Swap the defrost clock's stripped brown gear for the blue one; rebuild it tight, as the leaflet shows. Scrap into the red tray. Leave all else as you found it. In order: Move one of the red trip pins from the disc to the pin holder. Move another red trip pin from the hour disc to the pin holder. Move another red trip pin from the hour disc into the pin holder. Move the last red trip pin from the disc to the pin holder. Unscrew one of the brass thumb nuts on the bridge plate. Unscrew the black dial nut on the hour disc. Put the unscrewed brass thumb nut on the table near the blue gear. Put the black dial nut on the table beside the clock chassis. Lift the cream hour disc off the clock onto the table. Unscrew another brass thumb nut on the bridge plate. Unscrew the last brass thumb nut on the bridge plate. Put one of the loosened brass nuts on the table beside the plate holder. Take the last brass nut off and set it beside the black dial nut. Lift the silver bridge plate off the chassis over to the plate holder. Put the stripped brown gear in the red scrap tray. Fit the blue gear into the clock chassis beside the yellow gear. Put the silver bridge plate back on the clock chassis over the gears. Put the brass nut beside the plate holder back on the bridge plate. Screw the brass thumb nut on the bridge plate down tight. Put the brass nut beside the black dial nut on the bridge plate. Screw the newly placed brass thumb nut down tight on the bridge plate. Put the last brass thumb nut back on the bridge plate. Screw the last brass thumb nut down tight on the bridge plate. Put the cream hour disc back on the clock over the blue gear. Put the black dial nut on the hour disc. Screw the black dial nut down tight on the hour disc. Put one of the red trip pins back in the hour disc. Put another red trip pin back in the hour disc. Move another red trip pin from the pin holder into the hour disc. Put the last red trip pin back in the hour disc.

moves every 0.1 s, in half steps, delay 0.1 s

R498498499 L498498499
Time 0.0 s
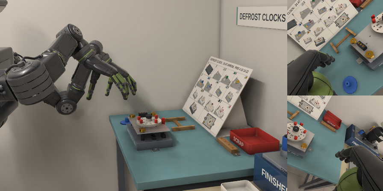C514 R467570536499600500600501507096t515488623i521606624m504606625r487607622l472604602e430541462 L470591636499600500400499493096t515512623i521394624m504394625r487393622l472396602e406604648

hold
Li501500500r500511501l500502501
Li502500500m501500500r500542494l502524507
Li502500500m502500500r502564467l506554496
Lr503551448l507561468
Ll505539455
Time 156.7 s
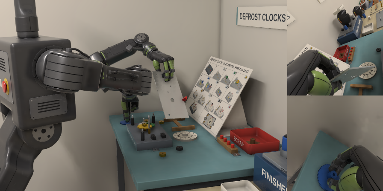C514 R476623641499600505496495600009t515534625i524559626m506558625r490540565l478539559e492559542 L520576628522594475434533568000t515462623i523448623m505448622r489457556l478458551e430559631

Rt501515495i499492497m500495497r500500497l501501497
Rt501515495m499494497r500500497
Rt502515495i498491497m499493497r500500497l500500498
R499492496r500500497l500500498
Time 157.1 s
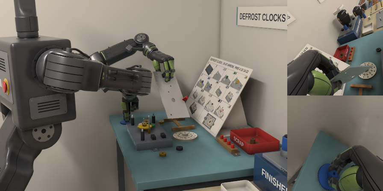C514 R476623641499600505496495600008t514535624i525559626m506559625r490540562l479540556e492559542 L520576628522594475434533568000t515462623i522447624m504449621r489457556l478458551e430559631

R497476495t503516495m500493497r500500497l500500498
R498458491l500501498
R498436479500504500500t502516494i498491496r500501497l500501498
R496424457500508500500t502517494i498490496l500501498
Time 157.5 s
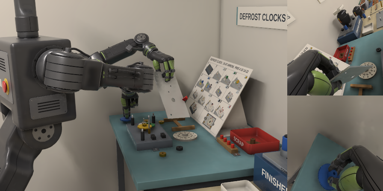C514 R476615639500600505497495600008t515536624i524559626m506558625r490540558l478541553e496554540 L520576628522594475434533568000t515462623i522447624m504449621r489457556l478458551e430559631

R494430429500518500500t502518493m500492496l500501498e558470455
R496442409500528500500t503519493i497489496r500501499e559482443 Lt500483494m501509495
R501450400500532500500e556482438
R510456398500532500500r500502499
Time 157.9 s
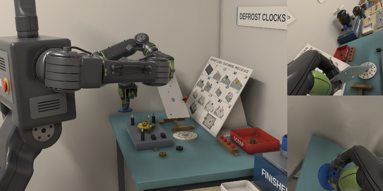C514 R476603625501600505512494599008t515536624i524559625m506558625r490541557l478542551e506549531 L520576628522594475434533568000t515462623i522447624m505449621r489457556l478458551e430558631

R519464401499534502500
R528470406498538501500
R537478411498538501500
R546484416498538499500
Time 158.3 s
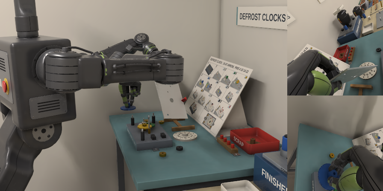C514 R482595602502600505541494591008t515536624i524559626m506558625r490543556l478542551e517544515 L520576628522594475434533568000t515462623i522448624m506449622r489457556l478458551e430559631

R550490423498538499500 Li500506498m499509494
R554496431498538501500
R557500436499538502500
R560502441500538500500
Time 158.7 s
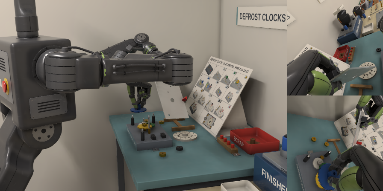C514 R494594587503600505565495576008t515536624i524559626m506558625r490543556l478542551e522544504 L520576628522594475434533568000t514463623i523448624m505449621r489457556l478458551e430559631

R557504444498536499500
R550502452498532499500
R536502465498522499500
R521500477500514500500
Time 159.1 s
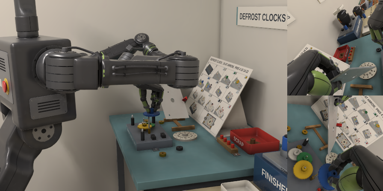C514 R505595577504600503580495559008t515536624i524559626m506558625r490543556l478542551e524544496 L520576628522594475434533568000t514463623i523448624m505449621r489457556l478458551e430559631

R510498488
hold
hold
hold
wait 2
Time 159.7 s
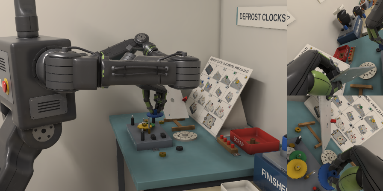C514 R506595576504600503582495557008t515536624i524559626m506558625r490543556l478542551e524544495 L520576628522594475434533568000t514463623i523448624m505449621r489457556l478458551e430559631

R496498499
hold
hold
R488500511e494510519
R478502525501500498500t501519493r499501500
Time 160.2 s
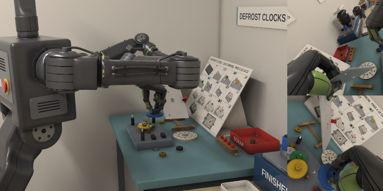C514 R506595576504600503582495557008t515536624i524559626m506558625r490543556l478542551e524544495 L520576628522594475434533568000t514463623i523448624m505449621r489457556l478458551e430559631

R472502531
R473502527501500498500
R483502516501500498500
hold
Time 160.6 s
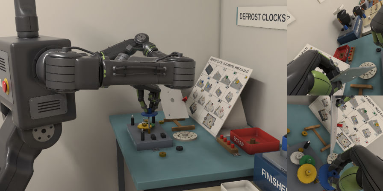C514 R501596583506600503582494557008t514536624i524559626m506558625r490543556l478542551e522546504 L520576628522594475434533568000t514463623i523448624m505449621r489457556l478458551e430559631

hold
hold
hold
R499500498
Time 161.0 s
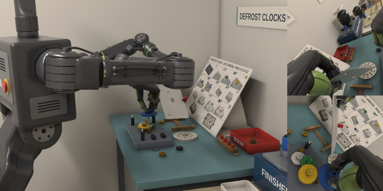C514 R501596583506600503582494557008t514536624i524559626m506559625r490543556l478542551e522546504 L520576628522594475434533568000t514463623i523448624m505449621r489457556l478458551e430559631

R499502498498500499500
R499504498
R498504499
R499506498
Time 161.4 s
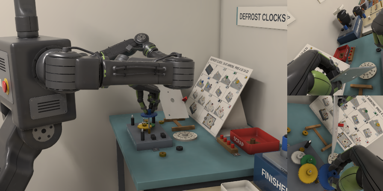C514 R501597583506600502582494557008t514536624i524559626m506559625r490543556l478542551e522546505 L520576628522594475434533568000t514463623i523448624m505449621r489457556l478458551e430559631

R499508498
R501508498
R501508498
R499508498
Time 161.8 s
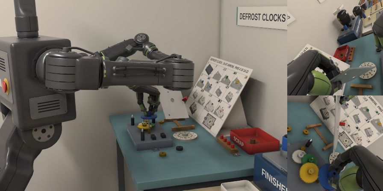C514 R501599583506600502582494557008t514536624i524559626m506558625r490543556l478542551e521547505 L520576628522594475434533568000t514463623i523448624m505449621r489457556l478458551e430559631

R499508498
Rt503518494i498488496m499491496
hold
hold
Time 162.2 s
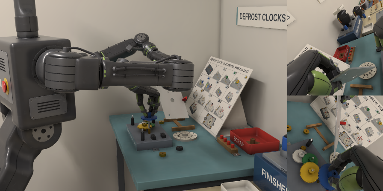C514 R500600583506600503582494557008t514536624i524559626m506558625r490543556l478542551e521548505 L520576628522594475434533568000t514463623i523448624m505449621r489457556l478458551e430559631

hold
R501502498
hold
R499502498
hold
R499502496
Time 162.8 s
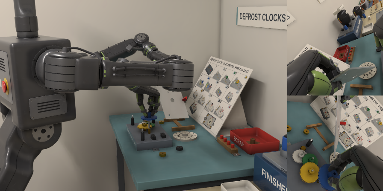C514 R501600583506600503582494557007t514535624i524558626m506558625r490543556l478542551e521548505 L520576628522594475434533568000t514463623i523448624m505449621r489457556l478458551e430559631

hold
hold
R501502498 Lt502482493i499505498m500510494
hold
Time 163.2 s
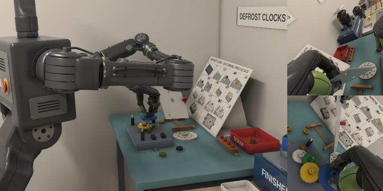C514 R501600583506600503582494557007t514535624i524558626m506558625r490543556l478542551e521548505 L520576628522594475434533568000t514463623i523448624m505449621r489457556l478458551e430559631

R499502498
R497502497
R497502495
hold
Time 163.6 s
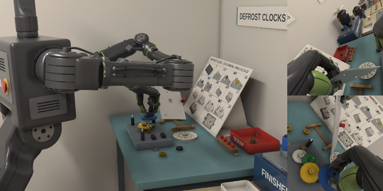C514 R500600583506600503582494557007t514535624i524558626m506558625r490543556l478542551e521548505 L520576628522594475434533568000t515463624i523448624m508449621r489457556l478458551e430559631

R499504496
R501502498
R501500498
hold
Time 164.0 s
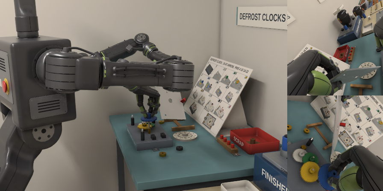C514 R501601583506600502582494557008t515535625i524558626m506558625r490543556l478542551e521548505 L520576628522594475434533568000t515463624i523448624m508449621r489457556l478458551e430559631

hold
hold
hold
hold
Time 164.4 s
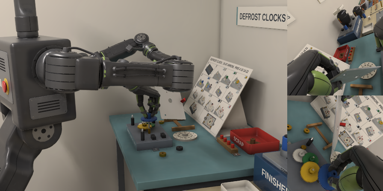C514 R501601583506600502582494557008t515535625i524558626m506558625r490543556l478542551e521548505 L520576628522594475434533568000t515463624i523448624m508449621r489457556l478458551e430559631

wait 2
R501508496
R501520496
R501530498 Lt503482493i499504499
R501534498
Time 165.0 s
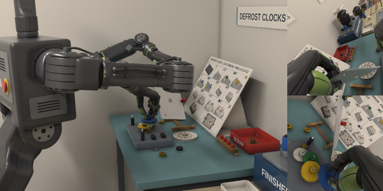C514 R501604583506600502582494557008t515535625i524558626m506557625r490543556l478542551e521550505 L520576628522594475434533568000t515463624i523448624m508449621r489457556l478458551e430559631

R501532496
R501526496t503520493i497488495m500493497
hold
hold
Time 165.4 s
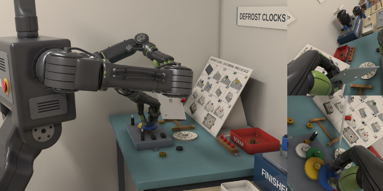C514 R501611583506600502582494557008t515535625i524558625m506557625r490543556l478542551e521553505 L520576628522594475434533568000t516463624i523446625m508449621r489457556l478458551e430559631

R501502496
hold
R499498498
hold
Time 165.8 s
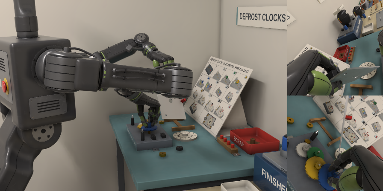C514 R501611583506600503582494557008t515535625i523558625m506557625r490543556l478542551e521553505 L520576628522594475434533568000t516463624i523446625m508449621r489457556l478458551e430559631

R501498498
hold
R499498498
Rt502520493
hold
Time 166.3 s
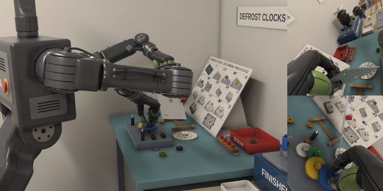C514 R501610583506600502582494557008t515535625i523558625m506557625r490543556l478542551e521553505 L520576628522594475434533568000t516463624i523446625m508449621r489457556l478458551e430559631

hold
Rt502519493i498489496m500494497
R501500498t501509497i499495498m500497498
R501502496t500499500i500501500m500501500
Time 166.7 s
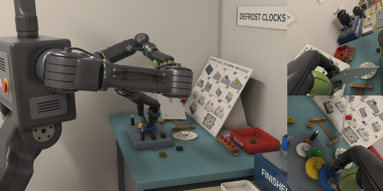C514 R500610583506600502582494557008t515535625i523558625m506558625r490543556l478542551e521553505 L520576628522594475434533568000t516463624i523446625m508449621r489457556l478458551e430559631

Rt500498500i500502500m500502500
Rt500496500i500504500m500504500
R501500498500498500500t500495500i500505500m500505500r500498502l500499502
R499496498r500499503
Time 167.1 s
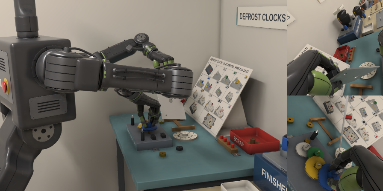C514 R501611583506600502582494557014t515532625i524562625m506561625r490543556l478542551e521553505 L520576628522594475434533568000t516463624i523446625m508449621r489457556l478458551e430559631

R499482498i500502500r500498507l501498505
R499462498t500499500r500500505l501499503
R499438498t500501500i500499500r500499503
R502422499502500501500r500500502l501499503
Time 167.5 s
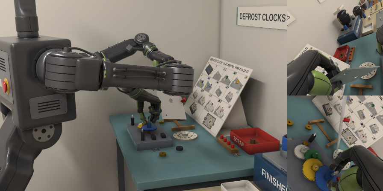C514 R501606583506600502581494558020t515529625i524564626m506564625r490541562l478540556e521551504 L520576628522594475434533568000t516463624i523446625m508449621r489457556l478458551e430559631

R520428498511502512500r500500502
R536444498520504523500r500500502
R547452497524504526500r500500502l500500502
R550454500525504526500
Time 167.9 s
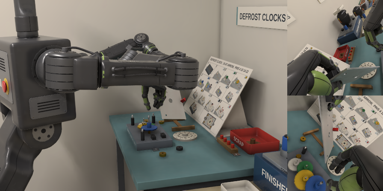C514 R506592584495599512583497555019t515530625i524564626m506564625r490541565l479539558e524545498 L520576628522594475434533568000t516463624i523446625m508449621r489457556l478458551e430559631

R548458508527504529500r500499501
R545462516525504528500t500495500i500506500m501506501 Lt504482493m497510493
R541468525525504526500t500483500i500518500m501518501
R534478531525504526500t500480500i500520500m500519500
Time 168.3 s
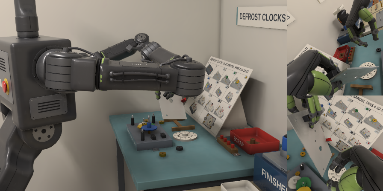C514 R516583587476592531585505553025t515527625i524567626m506567625r490540566l479539560e526546485 L520576628522594475434533568000t516463624i523446625m507449621r489457556l478458551e430559631

R530484538525504526500
R530486547527506527500
R528490552527506529500i500501500m500502500
R526492552525504526500
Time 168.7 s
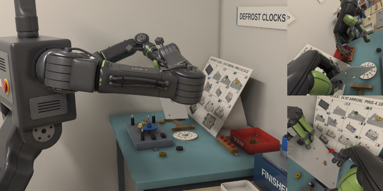C514 R523579599457575551585514551060t515509625i524584626m506584625r490540566l479539560e525552485 L520576628522594475434533568000t516463624i523446625m506450620r489457556l478458551e430559631

R526492552524504526500
R523492547522504523500
R517494534518504518500
R511494520512504510500
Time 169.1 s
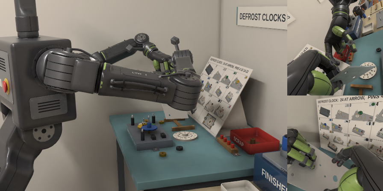C514 R529578609447558562583520552060t515509625i524584626m506584625r490540566l479539560e523557491 L520576628522594475434533568000t516463624i523446625m506450620r489457556l478458551e430559631

R503496509507502506500 Lt502482494i499506498m499509495
hold
hold
Lt501482492i498507497m503506496
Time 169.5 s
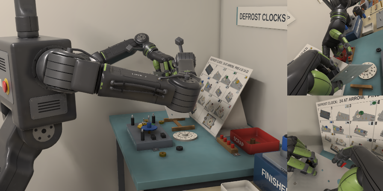C514 R529577611446554564583521552060t515509625i524584626m506584625r490540566l479539560e523558492 L520576628522594475434533568000t516463624i524446625m502451620r489457556l478458551e430559631

hold
hold
R495498496 Lt500482493i499505498m499509494
R494496498
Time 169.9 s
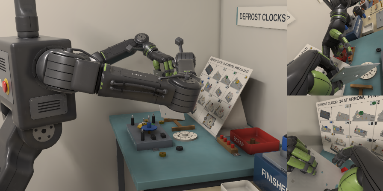C514 R529577611446554564583521552060t515509625i524584626m506584625r490540566l479539560e523558492 L520576628522594475434533568000t517463623i523447624m507450620r489457556l478458551e430559631

hold
hold
hold
Rt500499500i500503500m500501500
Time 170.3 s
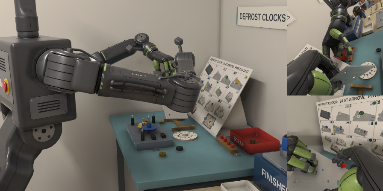C514 R529577611446555564583521552060t515509625i524584626m506584625r490540566l479539560e523558492 L520576628522594475434533568000t515463623i523447624m505451619r489457556l478458551e430559631

Rt500489500i500515497m500508499r500499505l500500501
Rt500473495i499531491m499524495r499509529l501500515
Rt500462486i498537485m499534489r496545548l497520540
Rt500467483i497530484m498532487r496579536l492561539
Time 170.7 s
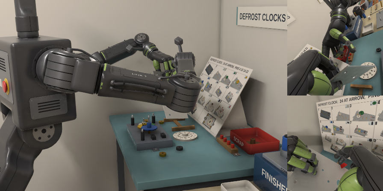C514 R529577611446554564583521552096t515491623i523606621m506600623r488542585l479538569e523558492 L520576628522594475434533568000t515463623i523447624m505451619r489457556l478458551e430559631

Rt499481487i498517489r499580508l488582510
Rt500492492m499513492r500550490l494563488
Rr501520490l499528483
Rt501499498l501509490
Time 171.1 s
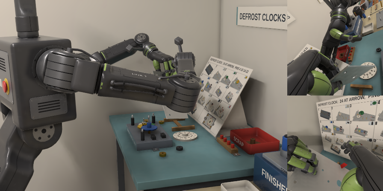C514 R529577611446554564583521552096t514464607i521630607m504628610r487627606l469619591e523558492 L520576628522594475434533568000t515463623i523447624m505451619r489457556l478458551e430559631

R498502501501498498500r500502499l500505494
R497512511499494498500
R496522522499490498500
R493530531499486496500 Lt500482493m500508496
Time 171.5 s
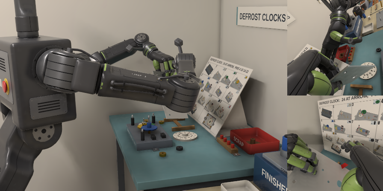C514 R528580614444555562581520555096t515464606i521630607m504630608r487631604l469625584e522559495 L520576628522594475434533568000t515463623i523447624m505451619r489457556l478458551e430559631

R488534534499488496500
R481530530
R477522522
R479514515
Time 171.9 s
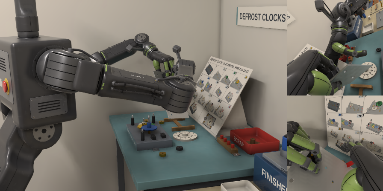C514 R526587620442557558578519560096t515464606i521630607m504630608r487631604l469625583e520561501 L520576628522594475434533568000t515463623i523447624m503451620r489457556l478458551e430559631

R485508508
R493504504
hold
hold
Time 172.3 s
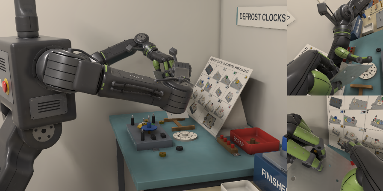C514 R523589622442557559578519559096t515464606i521630607m504630608r487631604l469625583e519562504 L520576628522594475434533568000t515463623i523447624m503451620r489457556l478458551e430559631

hold
hold
Lt499482493
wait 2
R493496496499496498500
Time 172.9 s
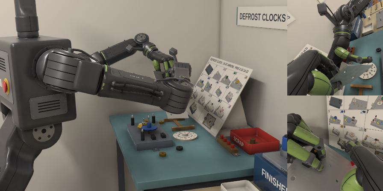C514 R523589622442557559578519559096t515464606i521630607m504630608r487631604l469625583e519562504 L520576628522594475434533568000t514463623i523447624m503451620r489457556l478458551e430559631

R487496494499492496500t500504505i500495505m500495505r500495504l502496505
R489496497
R494498498500498500500t500504504i500494505m500495504r500495504l502496505
Rt500503502i500493505m500494504r500496504l501495505
